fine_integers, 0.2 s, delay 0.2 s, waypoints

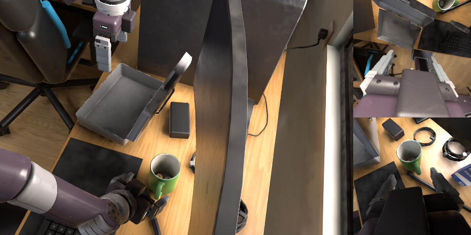R 562 70 857, 23 69 -68, 95 -30 1, 94. L 404 271 1082, 0 0 -100, 0 -100 0, 94. Camera 634 -323 1695, -6 60 -80, 96 26 13
56151,7037,85718,-20325,-14929,-8935,9400,40436,27113,108176,31412,-6,-21,9400

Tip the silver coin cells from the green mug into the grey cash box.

57886,12317,80585,-20486,-14801,-8890,9400,40505,27152,108116,31410,-9,-17,9400
